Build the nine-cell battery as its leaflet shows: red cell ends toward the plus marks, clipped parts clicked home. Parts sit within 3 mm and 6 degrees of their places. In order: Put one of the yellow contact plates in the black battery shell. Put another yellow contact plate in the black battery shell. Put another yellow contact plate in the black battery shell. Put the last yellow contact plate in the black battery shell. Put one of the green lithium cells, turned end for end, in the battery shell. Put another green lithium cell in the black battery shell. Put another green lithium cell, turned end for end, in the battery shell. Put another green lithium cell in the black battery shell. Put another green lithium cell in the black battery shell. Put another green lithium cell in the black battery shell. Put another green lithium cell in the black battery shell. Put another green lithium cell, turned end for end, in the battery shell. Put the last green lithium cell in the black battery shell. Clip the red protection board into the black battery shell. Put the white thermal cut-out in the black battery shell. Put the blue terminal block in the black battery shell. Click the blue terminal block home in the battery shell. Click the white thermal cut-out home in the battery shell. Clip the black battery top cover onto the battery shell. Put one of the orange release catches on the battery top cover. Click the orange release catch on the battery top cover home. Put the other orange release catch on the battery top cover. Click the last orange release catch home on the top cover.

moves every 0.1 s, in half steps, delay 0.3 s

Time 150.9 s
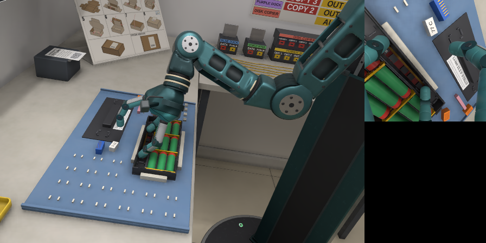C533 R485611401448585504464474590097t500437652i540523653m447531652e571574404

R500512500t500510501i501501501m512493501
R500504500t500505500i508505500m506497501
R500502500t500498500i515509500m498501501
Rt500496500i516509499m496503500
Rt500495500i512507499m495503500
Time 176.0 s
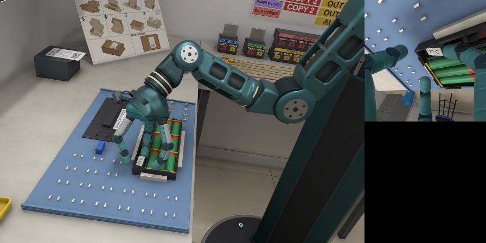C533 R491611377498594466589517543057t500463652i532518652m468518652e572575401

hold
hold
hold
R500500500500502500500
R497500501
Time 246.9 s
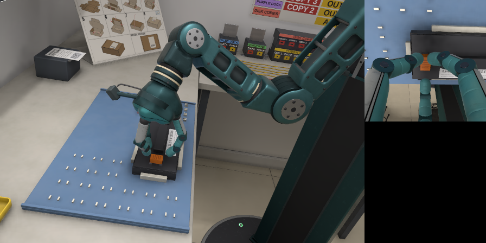C533 R495604379495600502552501585028t500488652i511506653m463521653e568573397

hold
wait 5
R507500500
R515500502499502497500
R520500502499504495500
R522502502497504494500
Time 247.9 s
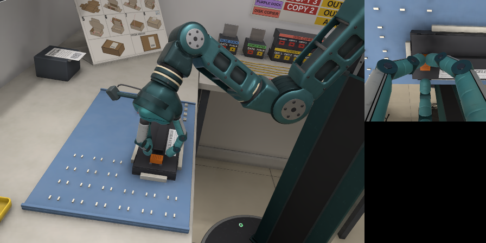C533 R495604379495600502552501585024t500491653i508505653m463521653e568573397

R516510500497504494500
R504514500
R500510500499502497500
hold
R500502500
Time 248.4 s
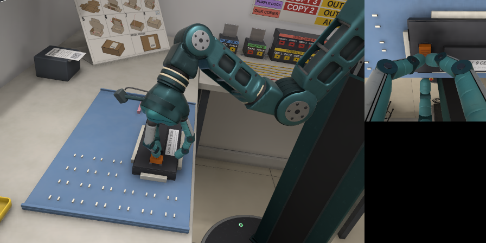C533 R500606379499600500555500584024t500491653i508505653m463521653e570574398

R500506500
R500510500
R500512500
R500516500
R500520500i499500500
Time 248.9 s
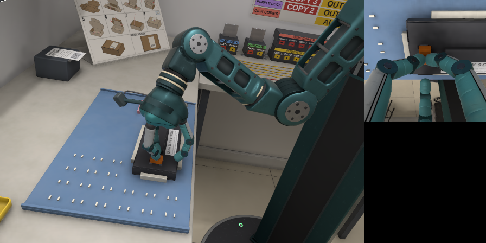C533 R500607380500600500555500583023t500491653i508504653m463521653e571574398

R501522498
R503524499t500500501
Ri500500501
hold
hold
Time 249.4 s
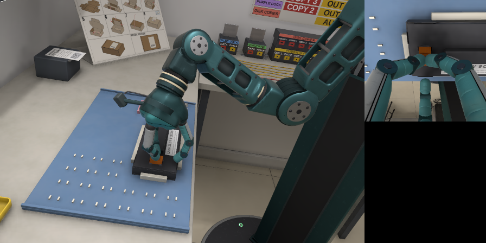C533 R500608379499600500555501583023t500492652i507504652m463521653e571574398

R502512501
R502498501t500499500i500500499
R503480499t500499500i501501500m499501500
R504458500t500489502i503502497m497502500
R510436503t500470503i511506493m491505500
R514422504t500465502i517510488m487508499
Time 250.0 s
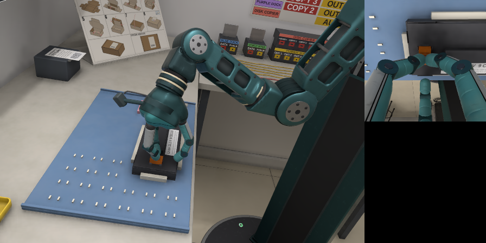C533 R500607379500600500555500583023t500491653i508504652m463521653e571574398

R515420502t500466501i526515499m484509500
R514426504t500467498i529517508m484509500
R512438503t500477497i525514509m490506500
R511454502t500487497i519511505m497502499
R506474501t500497498m502499499
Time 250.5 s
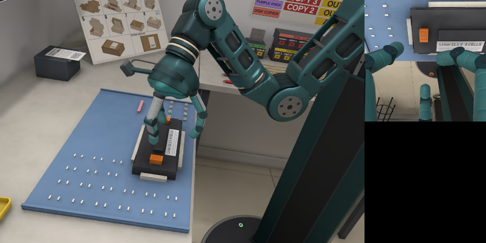C533 R503590380500600500555500583067t500457656i522513643m451528653e565572397

Rt500502499m503498499
Rt500503500m503498500
Rt500504500m503498500
Rt500504500m504498500
Rt500504500m504498500
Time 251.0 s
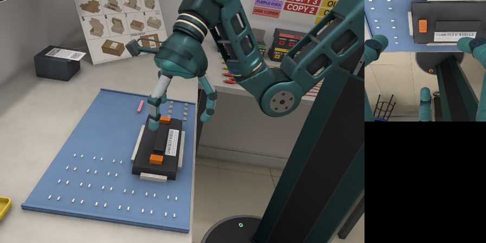C533 R505580380500600500555500583107t500436652i550529653m444532652e561570397

hold
hold
hold
hold
hold
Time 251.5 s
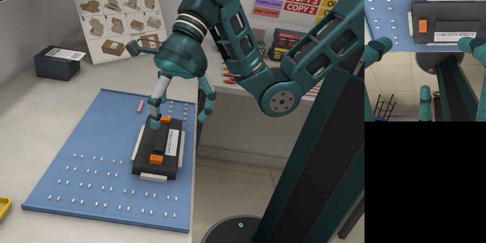C533 R505580380500600500555500583101t500441652i550529653m449530652e560570397

hold
hold
hold
hold
hold
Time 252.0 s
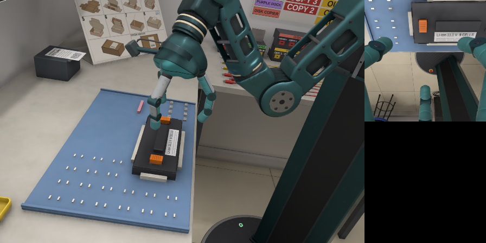C533 R505580380500600500555500583101t500441652i550529653m449529652e560570397

done
